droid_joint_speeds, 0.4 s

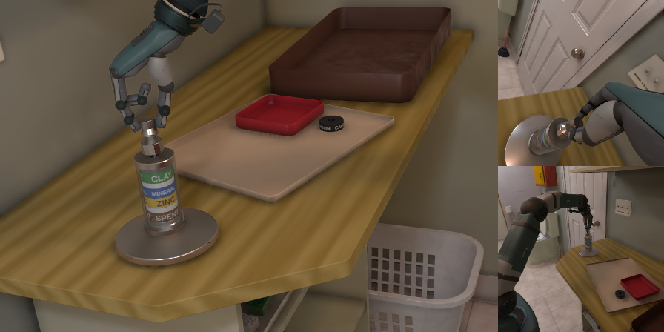R joints -17 36 63 45 0, 722 220 194, 0 0 -100, 96 30 0, 8, tips 15 30 125, 15 64 126, 6 43 74. Torso joints 530. Base. Camera 374 1159 565, 20 -89 -42, -98 -17 -10

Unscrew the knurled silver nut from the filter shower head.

[0.00, 0.00, 0.00, 0.00, 0.00, 1.00, 0.002, 0.033, -0.014, 0.005, -0.031, -0.012, 0.000, 0.000, -0.007, 0.000, 0.000, 0.000, 0.000]
